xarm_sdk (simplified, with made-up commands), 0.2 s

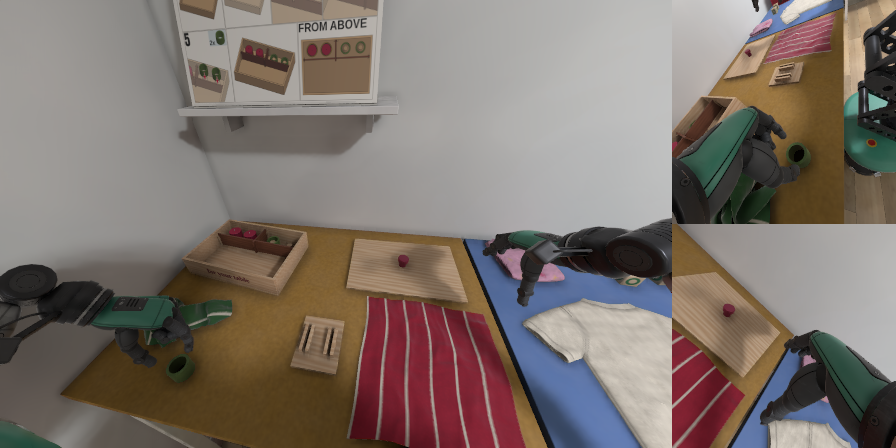R 548 -224 129, 10 5 -99, 96 25 11, 96, tips 15 -12 123, 21 106 124, 4 106 125, -13 107 122, -28 104 102. L 279 391 64, -16 -12 -98, -61 79 0, 29, tips 15 -16 124, 15 -77 126, 7 -44 74, -10 -41 66, -21 -40 59. Base. Head 14 26. Camera 164 22 492, 78 22 -58, 24 -97 -4
right.set_servo_cartesian([548.1, -224.1, 128.8, 173.5, -1.3, 105.0])
right.set_gripper_position(850)
right.move_thumb(15.0, -12.1, 123.0)
right.move_index(21.1, 105.7, 124.2)
right.move_middle(4.0, 106.4, 125.3)
right.move_ring(-12.5, 106.7, 121.6)
right.move_little(-28.2, 104.4, 102.2)
left.set_servo_cartesian([279.4, 390.7, 63.9, -179.9, -11.6, -142.6])
left.set_gripper_position(257)
left.move_thumb(14.9, -16.4, 124.4)
left.move_index(15.2, -77.1, 125.8)
left.move_middle(6.7, -43.7, 74.1)
left.move_ring(-9.8, -40.5, 66.0)
left.move_little(-21.1, -39.6, 59.3)
base.move(0.0, 0.0, 0.0)
head.move(14.0, 26.2)

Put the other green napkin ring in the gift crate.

right.set_servo_cartesian([548.0, -224.1, 128.9, 173.5, -1.3, 105.0])
right.move_thumb(14.9, -12.0, 123.1)
right.move_index(21.1, 105.6, 124.3)
right.move_ring(-12.6, 106.7, 121.6)
right.move_little(-28.2, 104.3, 102.2)
left.set_servo_cartesian([277.1, 390.5, 60.1, -179.9, -11.8, -143.4])
left.set_gripper_position(253)
left.move_thumb(15.2, -16.7, 124.3)
left.move_index(15.2, -77.0, 125.8)
left.move_middle(6.7, -43.7, 74.2)
left.move_ring(-9.9, -40.5, 66.1)
left.move_little(-20.8, -39.6, 59.3)
